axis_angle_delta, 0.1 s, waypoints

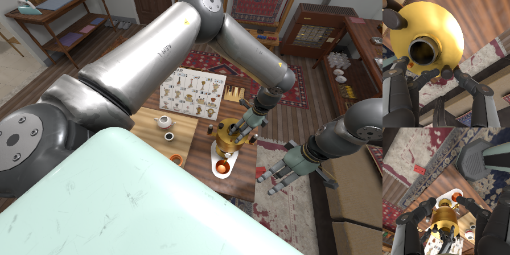R 424 -140 341, -1 0 -100, -94 35 1, 40, tips 0 -30 145, 23 103 129, 0 28 147, -23 102 129. L 558 31 266, 0 0 -100, 90 -45 0, 28, tips 0 25 145, 23 -79 145, 0 -21 146, -23 -78 145. Base. Head 35 58. Camera 109 35 875, 43 31 -85, 57 -82 0

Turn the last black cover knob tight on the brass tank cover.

right position: 0.0 0.0 0.0; gripper: 4.1; thumb: 0.0 0.0 0.0; index: 0.0 -0.1 0.0; middle: 0.0 0.0 0.0; ring: 0.0 0.0 0.0
left position: -0.1 -0.1 0.0; rotation: 0.01 0.02 1.00 1.8; gripper: 3.0; thumb: 0.0 0.1 0.0; index: 0.0 -1.3 -0.8; middle: 0.0 -0.1 0.0; ring: 0.0 -1.4 -0.8
base: 0.0 0.0 0.0
head: -0.2 0.0
